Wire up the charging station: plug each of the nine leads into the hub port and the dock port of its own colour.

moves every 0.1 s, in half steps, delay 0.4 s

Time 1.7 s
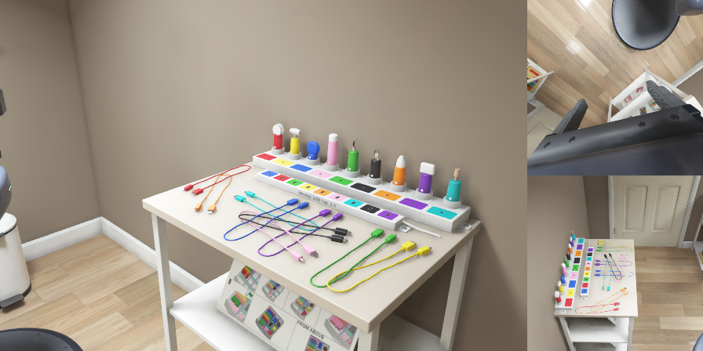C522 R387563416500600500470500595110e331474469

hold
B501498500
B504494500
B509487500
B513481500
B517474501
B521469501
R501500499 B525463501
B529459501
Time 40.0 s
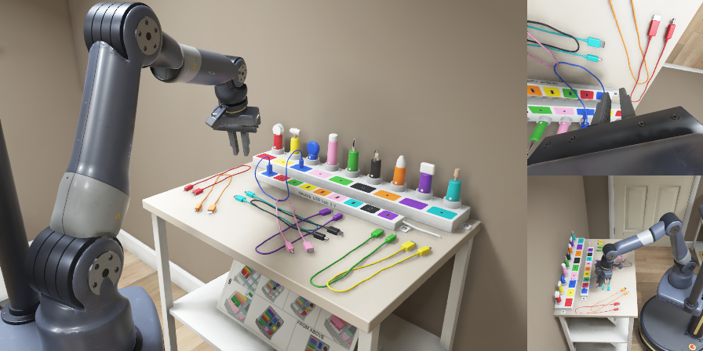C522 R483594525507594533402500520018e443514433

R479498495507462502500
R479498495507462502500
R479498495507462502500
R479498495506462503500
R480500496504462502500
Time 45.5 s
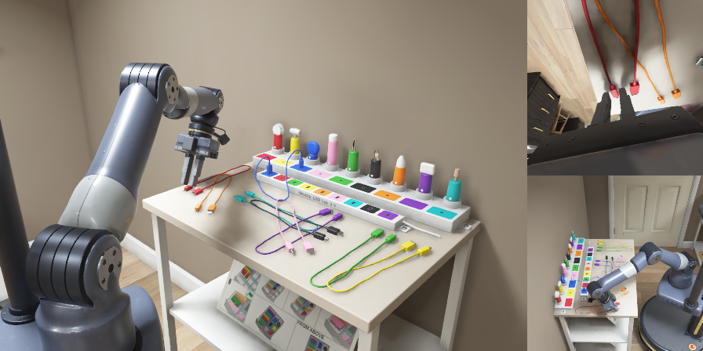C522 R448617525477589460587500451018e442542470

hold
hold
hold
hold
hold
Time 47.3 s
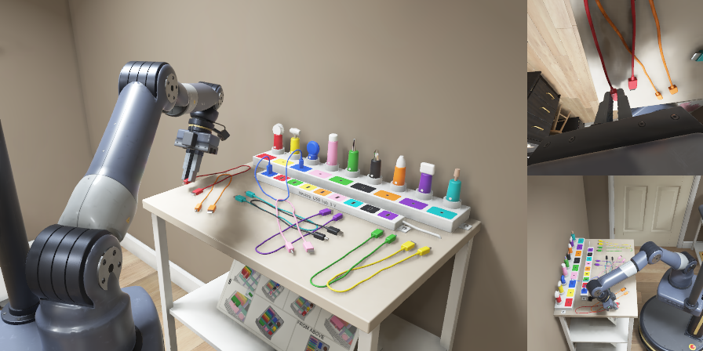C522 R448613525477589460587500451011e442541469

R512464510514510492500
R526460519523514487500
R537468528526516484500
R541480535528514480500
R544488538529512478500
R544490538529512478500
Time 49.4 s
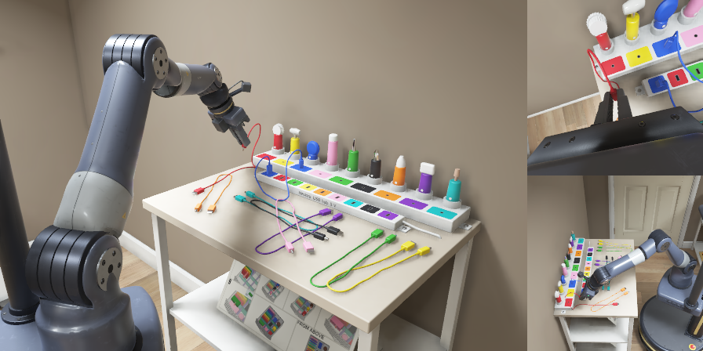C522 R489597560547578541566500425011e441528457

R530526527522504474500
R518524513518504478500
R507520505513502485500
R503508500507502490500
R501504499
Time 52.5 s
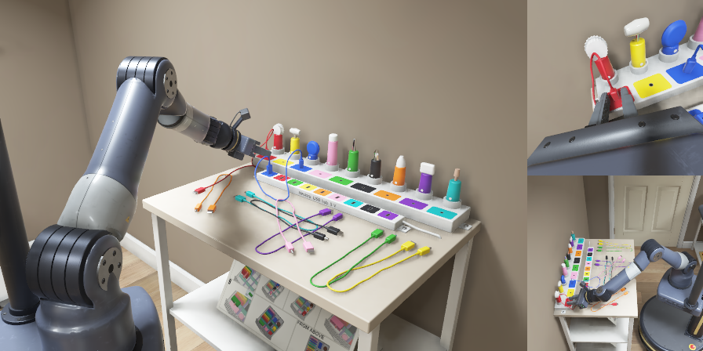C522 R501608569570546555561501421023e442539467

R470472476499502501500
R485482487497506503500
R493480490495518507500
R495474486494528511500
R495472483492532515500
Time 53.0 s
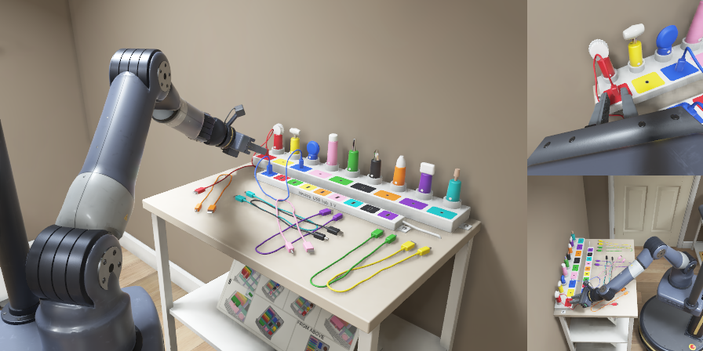C522 R496604565570547553561500420023e440534463

R496472481491534517500
R499474479491536517500
R502474476494534517500
R504478472495534518500
R505478470497536517500
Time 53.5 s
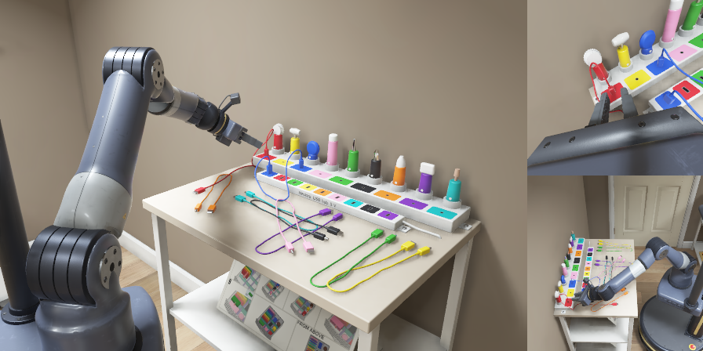C522 R494598562574558533540501408023e437535465

R508482471497536517500
R510484469498534518500
R508488468499534517500
R507488466501534516500
R508490468502534517500
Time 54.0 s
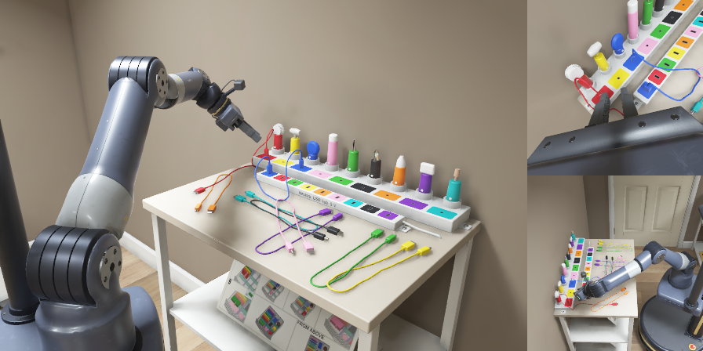C522 R495592555570571507509501400023e439540469

R510490466502536517500
R508494465502536517500
R508494465504534516500
R507494466506534516500
R507496466508536514500
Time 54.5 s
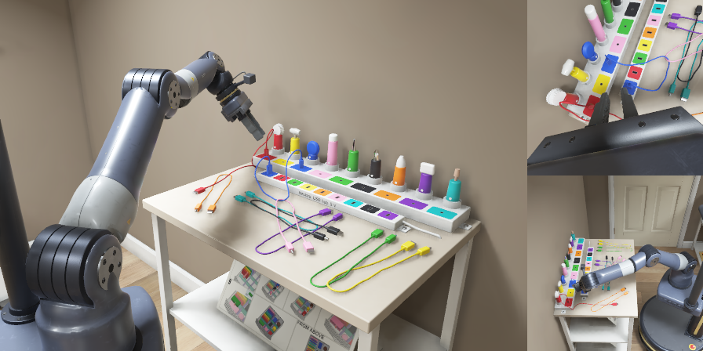C522 R497590547556582487476501403023e444547473

R508496465508536514500
R508496465508536514500
R507496463511536515500
R506496465511534512500
R507494463511534512500
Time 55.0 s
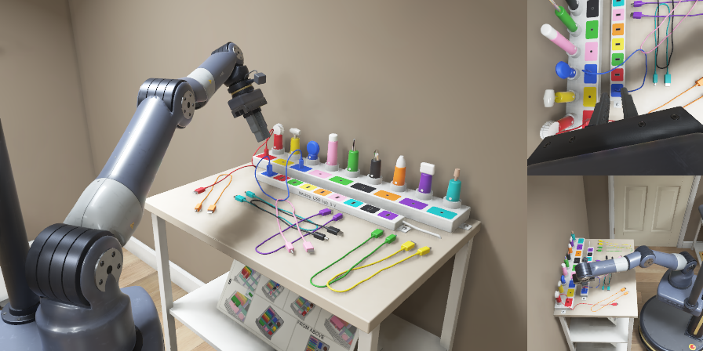C522 R500589537535591476444500417023e451551473

R507498466511534512500
R508498465512536510500
R507496466514536509500
R507496466514536509500
R507496463514536506500
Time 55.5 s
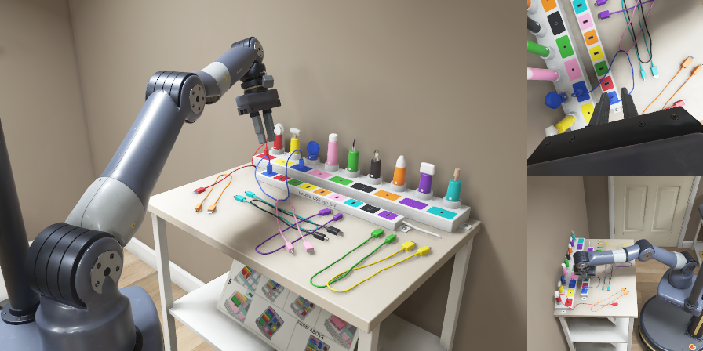C522 R502588529519595477422500437023e456545467

R506498465514536506500
R507496466515536505500
R507498466514536503500
R508496465514536503500
R508498465514536503500
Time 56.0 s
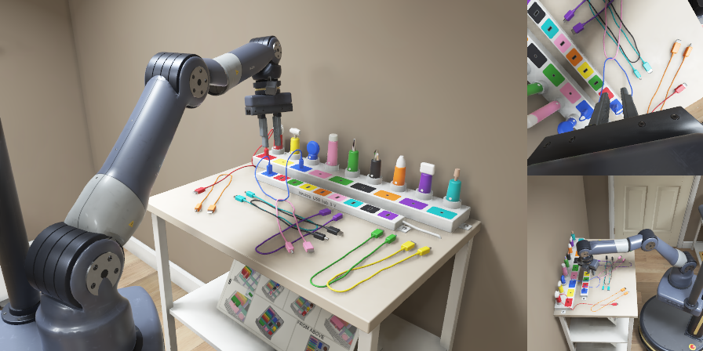C522 R504588520505599485406500467023e459534456

R507498466514536501500
R507498466513536499500
R507496466514536498500
R508496465514536498500
R506496465513536496500
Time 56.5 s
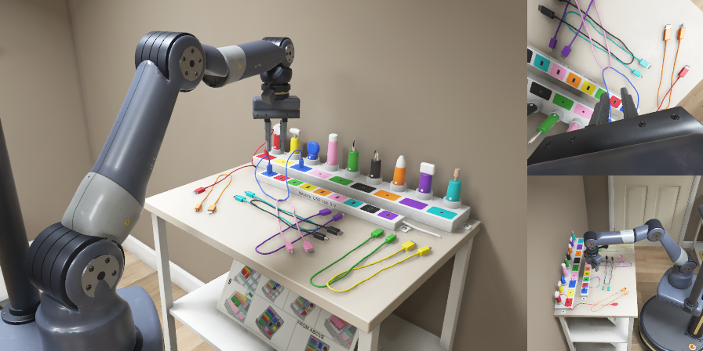C522 R506588511500600499400500504023e458524444

R507498466511536498500
R507498466513536496500
R508498465512536495500
R506498465510536493500
R507498466510536493500
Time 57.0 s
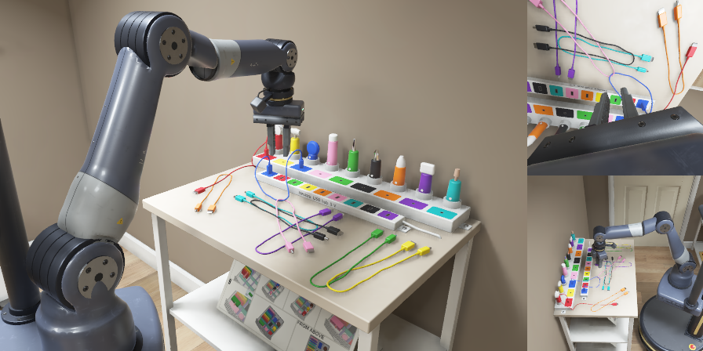C522 R508588502504599511407500537023e454517433

R508498465510536493500
R508498465507536493500
R507498466506538492500
R507498466506538492500
R507500466506536492500
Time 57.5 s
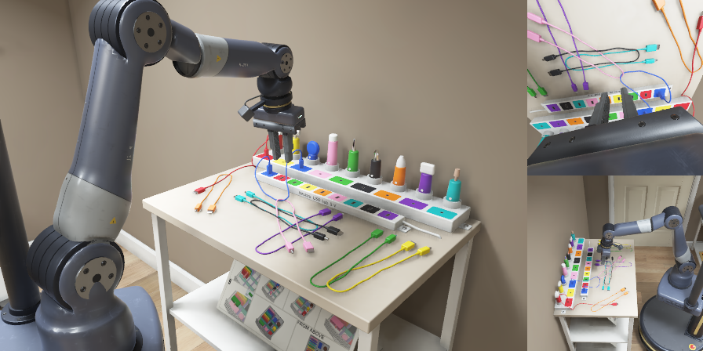C522 R510588493515597518425499566023e448511423

R508500465506536492500
R507500466505538490500
R507500466505538490500
R507500466505536490500
R507500466503536492500
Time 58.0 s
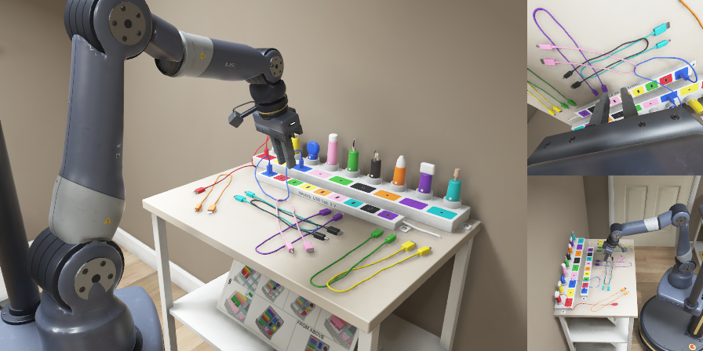C522 R512588484528595515453500588023e443508417

R507502466500538492500
R508502468500538492500
R507502466502538490500
R507502466500538492500
R507504466499538493500
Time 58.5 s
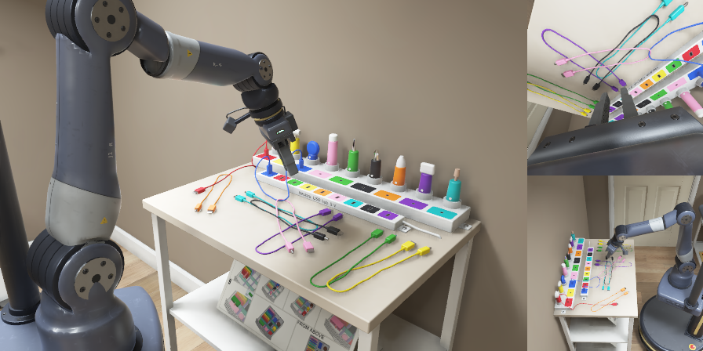C522 R514589477539592507482500598023e439507413

R508506468499538493500
R508506468497538491500
R507508466497538491500
R507508466497538491500
R508510468496538493500
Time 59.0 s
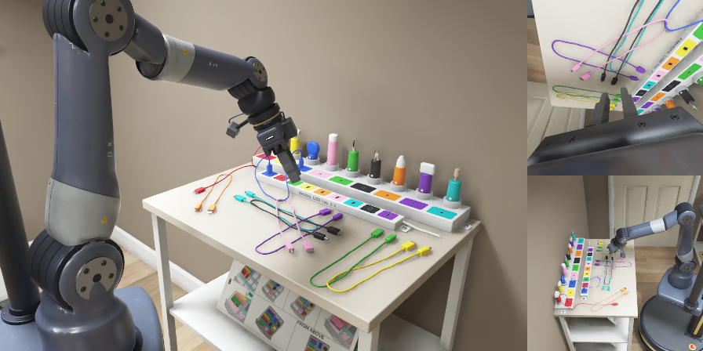C522 R516590467546588490522500598023e439507414

R508512471497538494500
R505514470497538494500
R505516470495538494500
R507520472495538494500
R507522475496538496500
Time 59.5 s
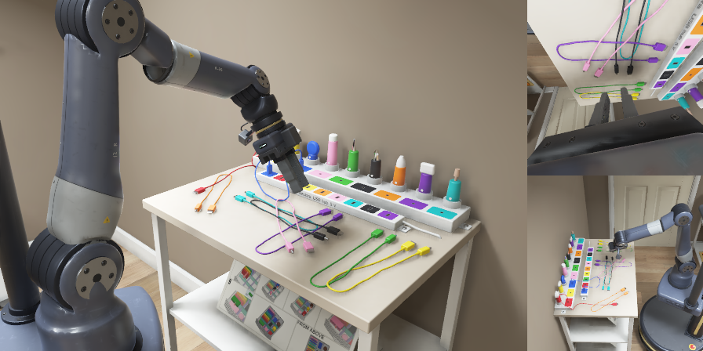C522 R518593460545585473552500586023e442509418

R504524477496538496500
R502528482494538497500
R502530485494538497500
R503530486494538497500
R503530489494538497500
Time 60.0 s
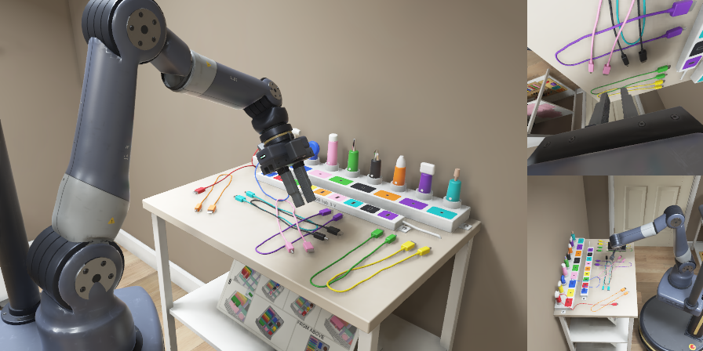C522 R520599453535581453581500559023e449512424

R502528493494536497500
R499522496494528497500
R497512497496518498500
R499504499499510499500
R500500497
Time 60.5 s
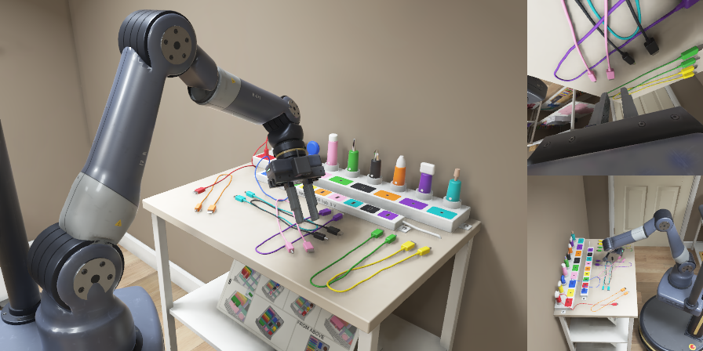C522 R520607450518578439596500528023e459519433

hold
hold
R499500499
R499500499500502500500
hold
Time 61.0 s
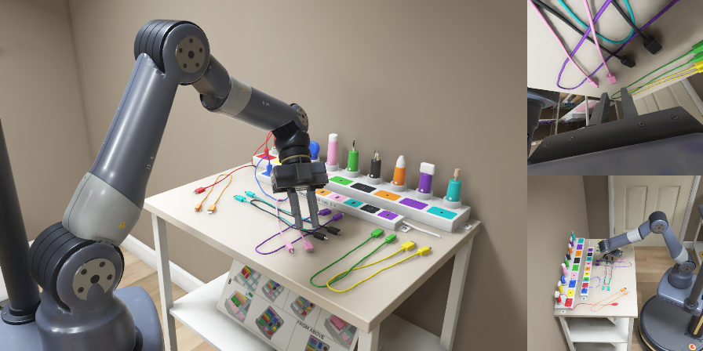C522 R520608450514577437598500522023e462521435

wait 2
R502520490501502501500
R502540485
R501540486500502500500
R497528494
R499520499
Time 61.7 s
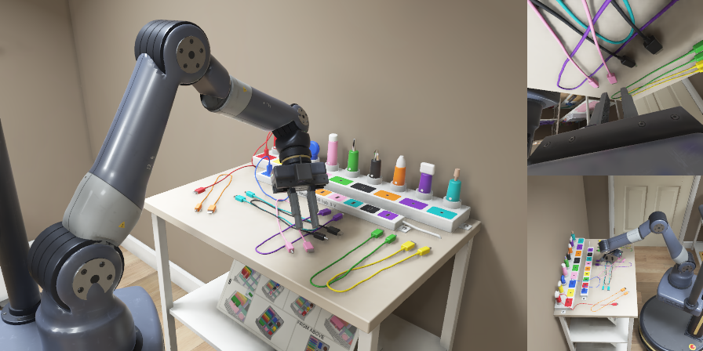C522 R520610450513577437598500520023e463522436

R500512500
hold
hold
R499498499500500500477
hold
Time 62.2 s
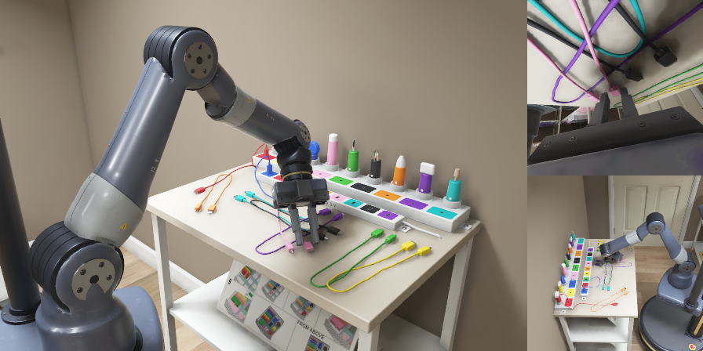C522 R521618448513577437598500520023e465524437

hold
hold
hold
R500494497
R500486497
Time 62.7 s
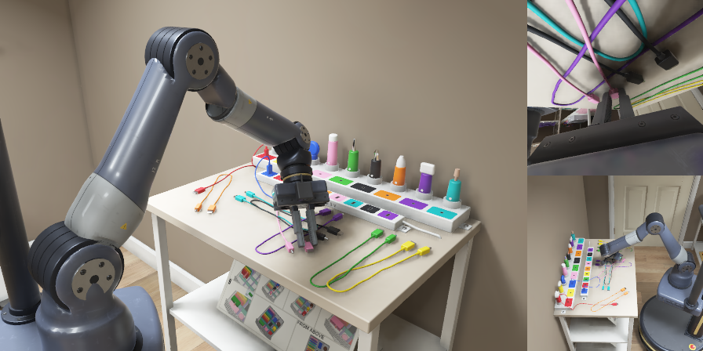C522 R521618448513577437598500520015e465524438

R499476499
R499472499
R499480499
hold
hold
hold
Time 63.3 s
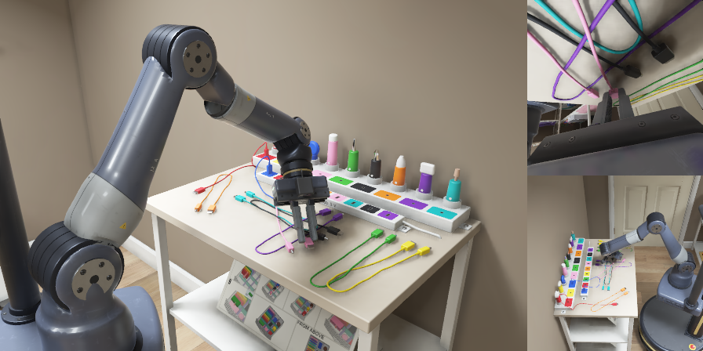C522 R521614448513577437598500520015e464522436

R500490500503500500500
R501478501507498502500
R504464510518492505500
R508458523528488507500
R507466537535488508500
R501478545534488510500
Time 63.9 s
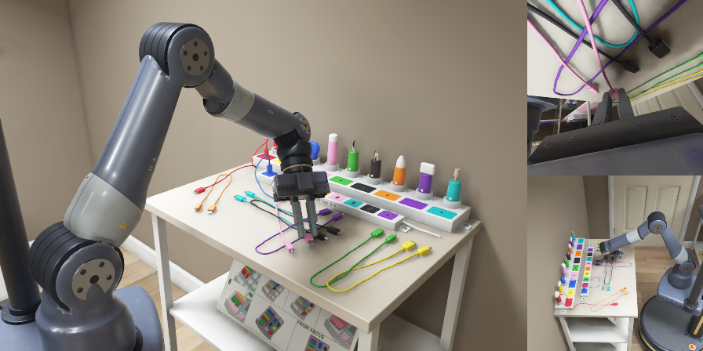C522 R521611449512578439598500520015e463521435

R484484545535486511500
R470486539535486511500
R480486540533486513500
R500488547535486514500
R518490549533486515500
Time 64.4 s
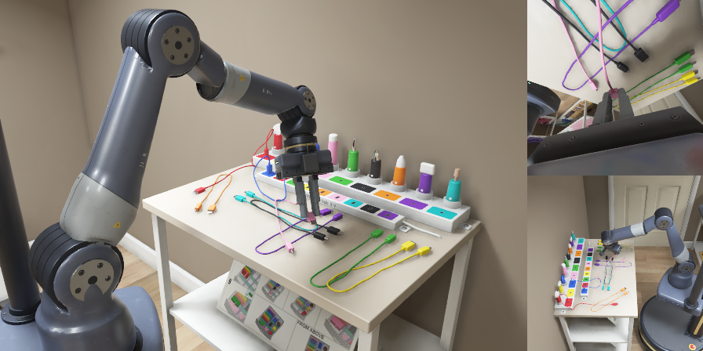C522 R521603459511593466595500532015e457516427

R525492548533488515500
R529496546535488517500
R532496544533486518500
R534496542532486517500
R534496545530486518500
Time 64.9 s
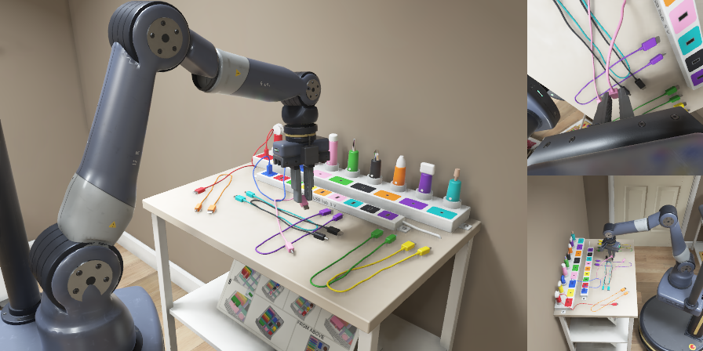C522 R521600471501600497590500544015e458515424

R534496545532488520500
R534496542530488521500
R534496542530486521500
R535498544530486521500
R534500542529488522500
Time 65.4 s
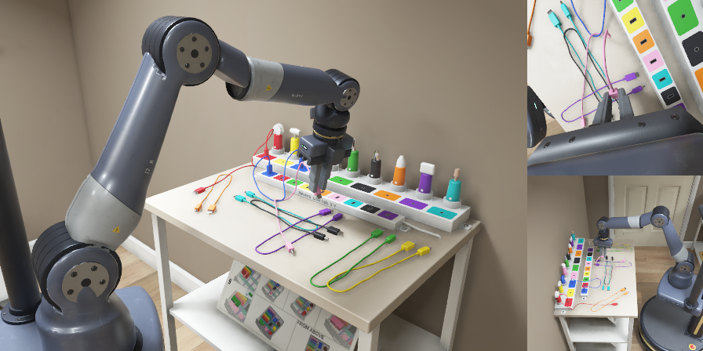C522 R531599484483595525583500555015e472523427

R534504542527488524500
R528518534527486524500
R520530525527488524500
R509528513522490521500
R503518503515494513500
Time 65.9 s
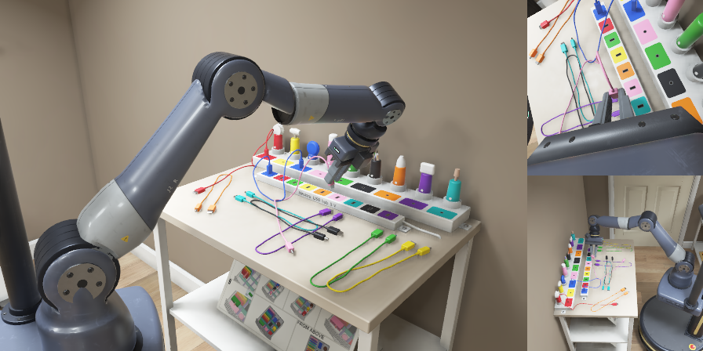C522 R540599496460580545575500566015e490540431

R499510499507496507500
R499504499503498503500
hold
hold
hold
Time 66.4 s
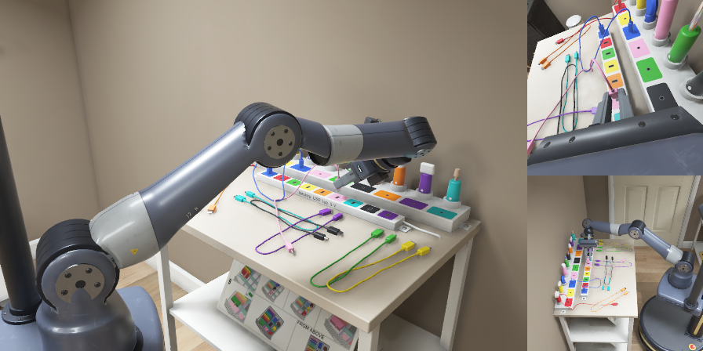C522 R544605499445564553570500572015e500556433

R499504499
R499508499501500501500
R499510499
R499508499
R499510499
R499512499
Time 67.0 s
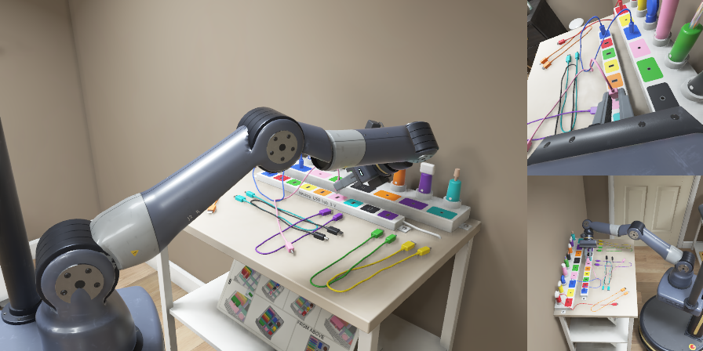C522 R544607499444563554569500572015e501558433

R497516500
R497522500
R497528500
R497532500
R497528500
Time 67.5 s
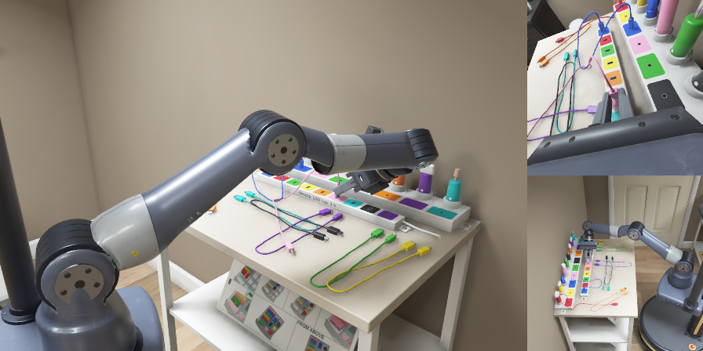C522 R544609499444563554569500572015e501558433

R497530500
hold
hold
R497514500
R497502500494500497512
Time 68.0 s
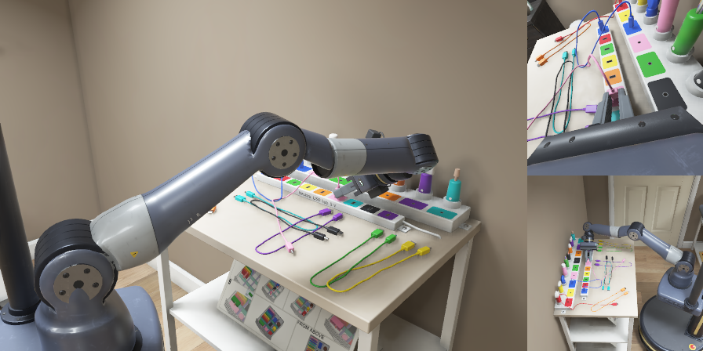C522 R544610499444561555569499572015e502560433

R497498500
hold
hold
hold
hold
R513480485
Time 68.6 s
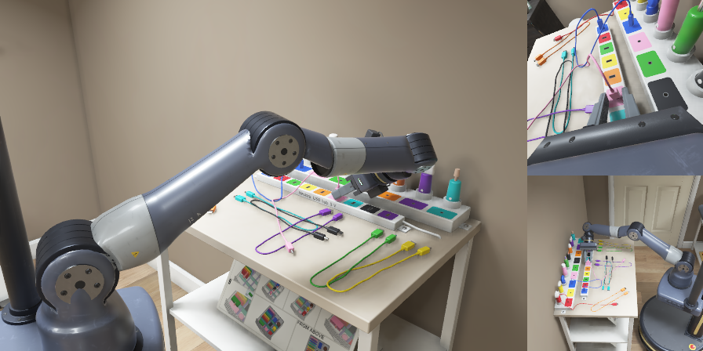C522 R544611499444563554569500572027e501559433

R526464473
R524466473
R508476482
R494470484
R484460480500500500495
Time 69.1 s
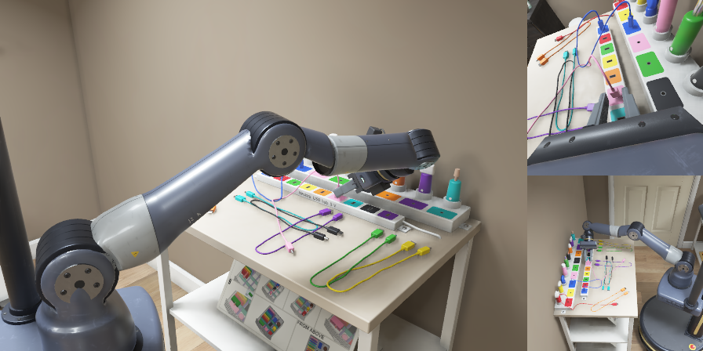C522 R547606496445564554569500572027e502560432

R474460478
R467464479
R461470482
R458474484
R457478488
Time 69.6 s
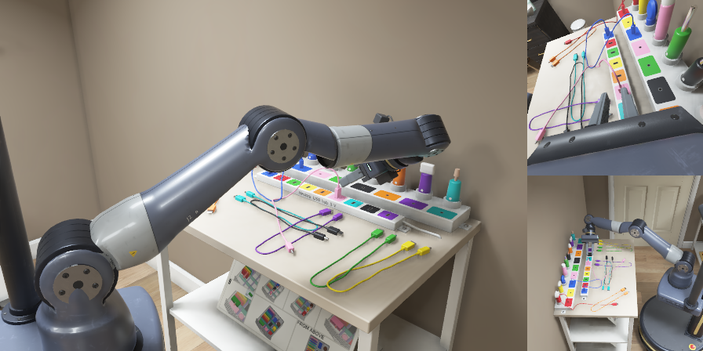C522 R545598492444563554569500572022e500552429

R455480493
R454482494
R452484495500498500500
R453488497497490497500
R455490501495480494500
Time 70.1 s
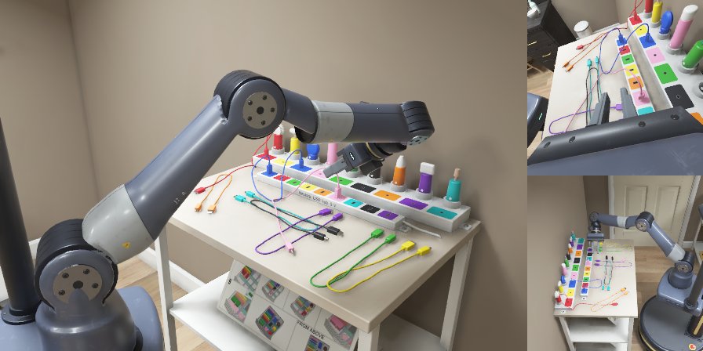C522 R534592489444563554569500572022e490538425

R455492501492472491500
R455492501491468487500
R453494503491464484500
R455494504492464486500
R457496504492464486500
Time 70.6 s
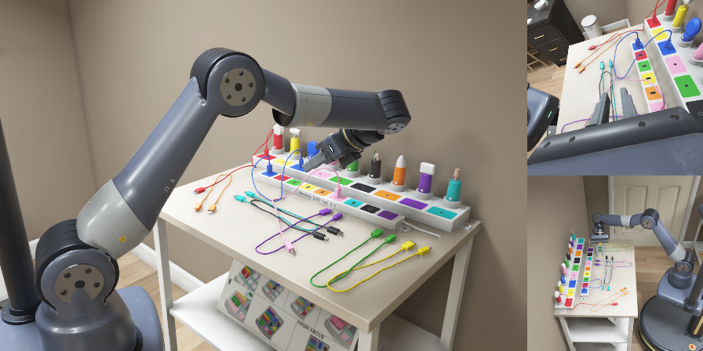C522 R520589489440569542557500582022e483531427

R456496505494464484500
R456496505496464484500
R459496506496464484500
R460498507498464483500
R460498507499466484500
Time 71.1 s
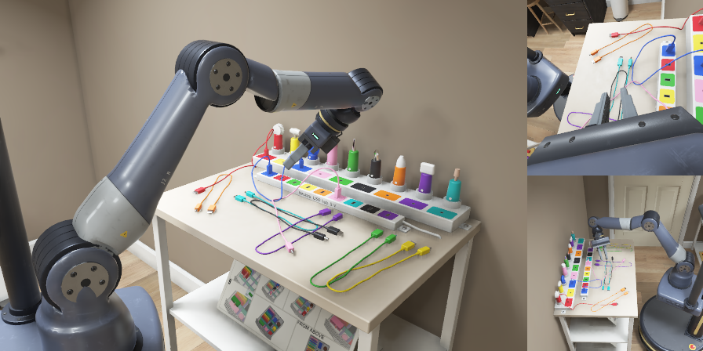C522 R508588490442580516527500596022e476528433

R460496507499464484500
R463498507501464483500
R461498508502464485500
R461498508503464486500
R464498509505464485500
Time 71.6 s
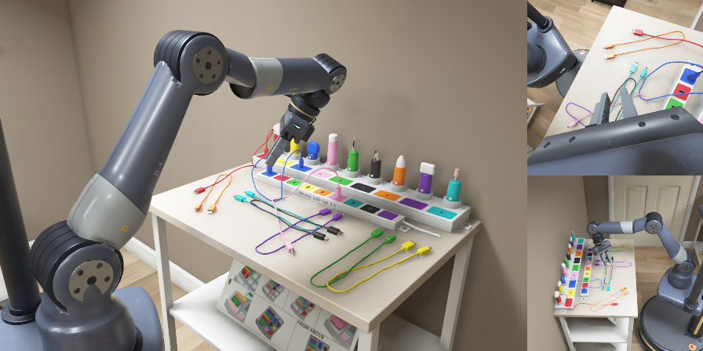C522 R498588493452588497494500600022e467525437

R466496507505466485500
R467498509506466486500
R466498510508464488500
R467498512509464486500
R468498510509464486500
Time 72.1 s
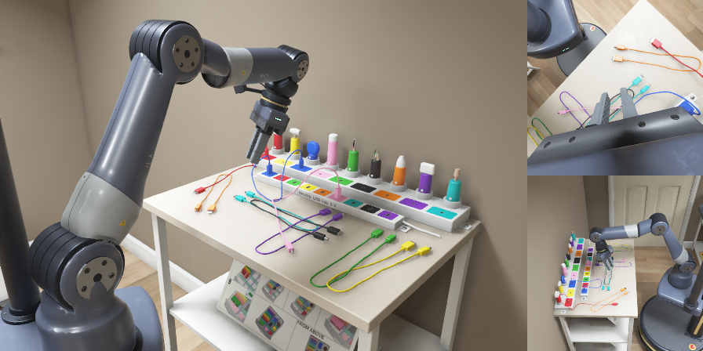C522 R489588495467593487464500593022e457520438

R468498510509464489500
R468498510509462489500
R471498510510464490500
R473500512512464492500
R473500512512464492500
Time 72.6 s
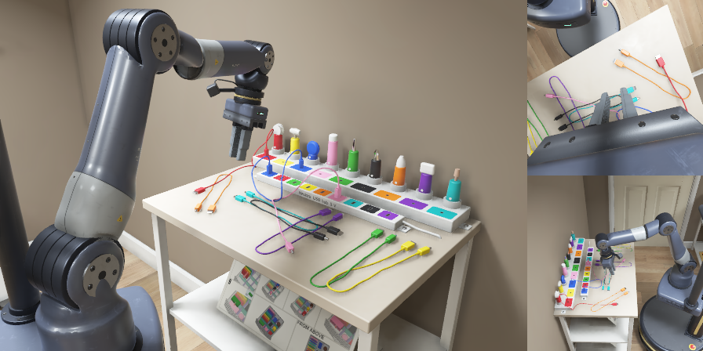C522 R480588499485598486432500574022e448516436

R473500512512464492500
R474498510512464495500
R476500512512462495500
R477500513513462496500
R477500513513464496500
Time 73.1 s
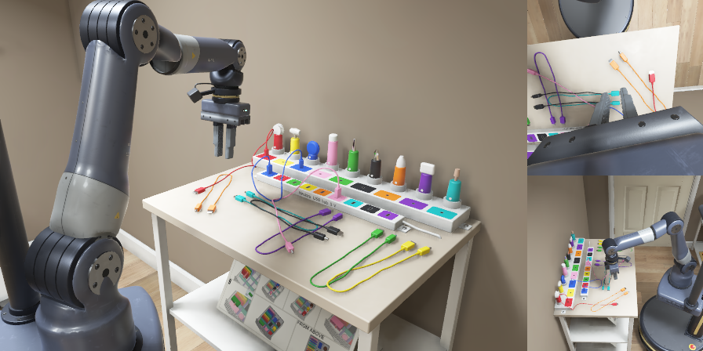C522 R472588503497600493412500547022e441513432

R478500512511464498500
R477502513513462499500
R480504513511464500500
R481502512511464500500
R481502512511462500500
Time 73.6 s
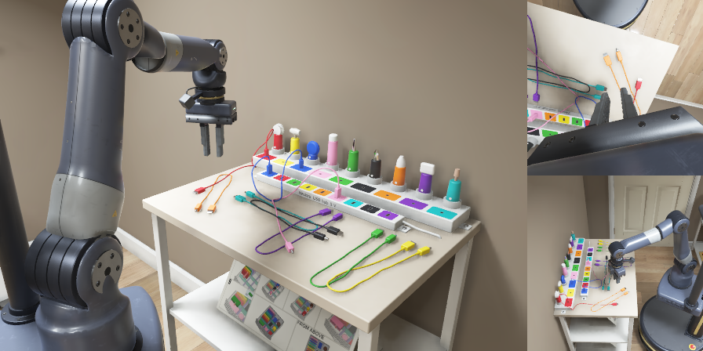C522 R467589506501600502401500517022e437511429

R483502514511462500500
R485504514510462502500
R485506514510462505500
R488508514510462505500
R491508514510462505500
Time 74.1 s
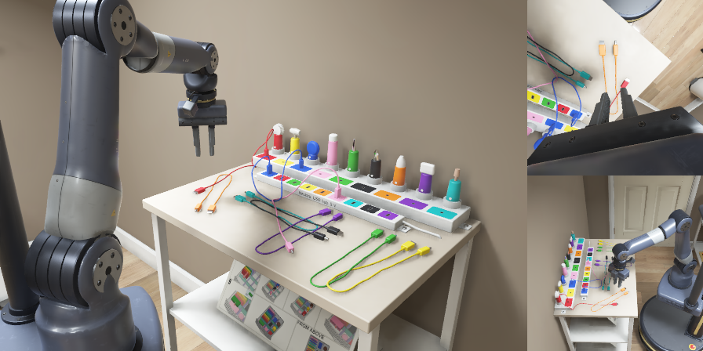C522 R461590510498599513402500482022e436510427

R491506514510462505500
R492506512507462505500
R495508513507464505500
R498510513505464506500
R497510511505462506500
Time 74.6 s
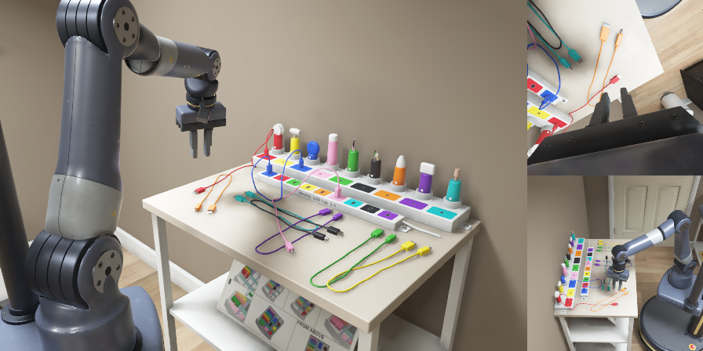C522 R458592515489598519415500448022e437511428

R497510511505462506500
R498510510505462506500
R501510510505460506500
R503510509503462506500
R501510507503462506500
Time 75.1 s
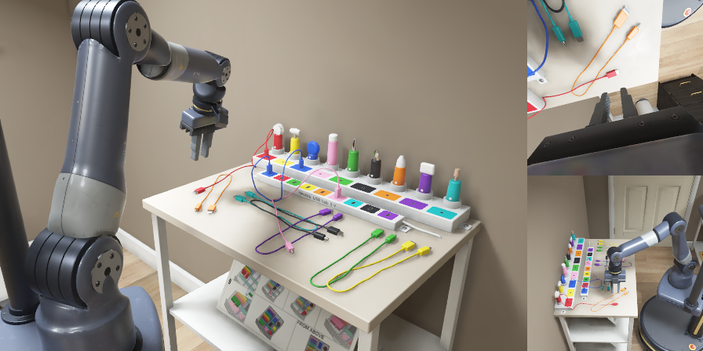C522 R457595519476596517441500419022e440514434

R500510506503462506500
R500508506503462506500
R503510506501460504500
R501510504500460506500
R500510503500462506500
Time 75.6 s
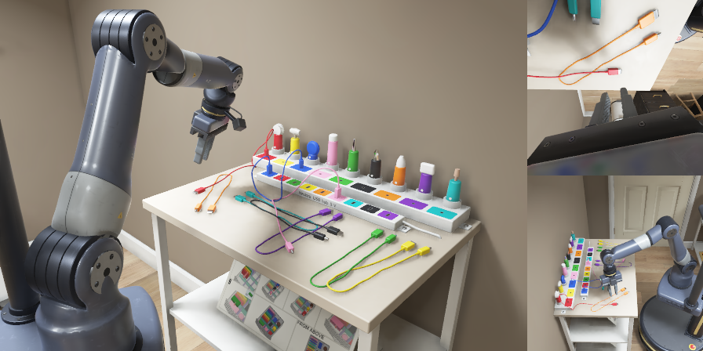C522 R457598521467594511470500405022e445518442

R500508503501462504500
R501508501501462504500
R501508501500462506500
R501508501498462504500
R500506500498462504500
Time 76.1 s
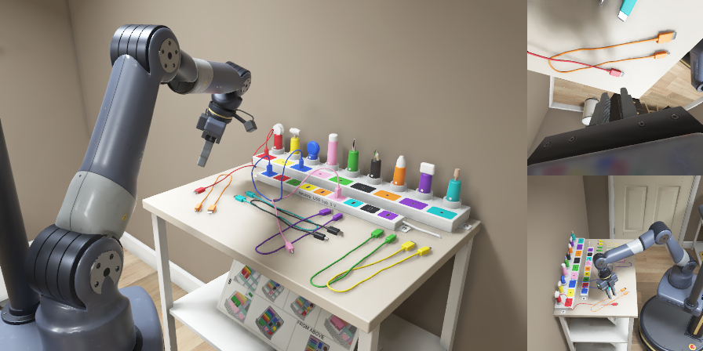C522 R458600523461592498507500400022e448525450

R500506500498462504500
R500506500498460504500
R500506500498460504500
R500504497499464501500
R500502497499478501500
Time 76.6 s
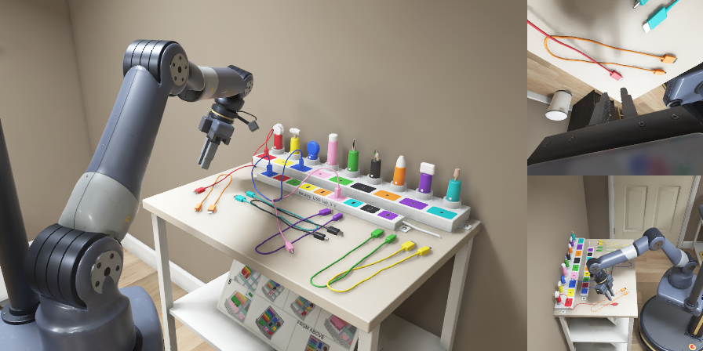C522 R458602524461590482541500409022e450532458

hold
hold
hold
R499500499500484500500
R499502499499468501500
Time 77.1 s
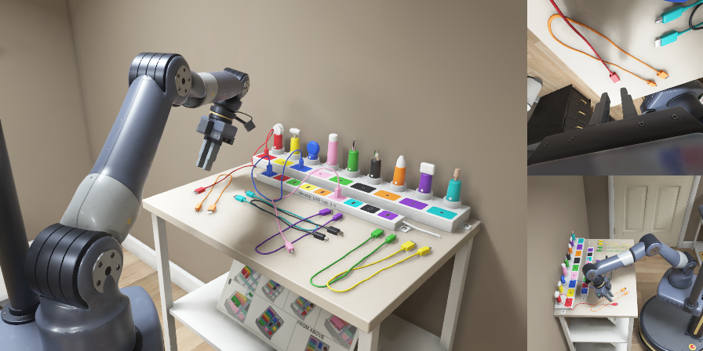C522 R458604524465589472563500422022e450537463

R499502499499470501500
R500500497499480501500
R500498497500490500500
R499500499500494500500
hold
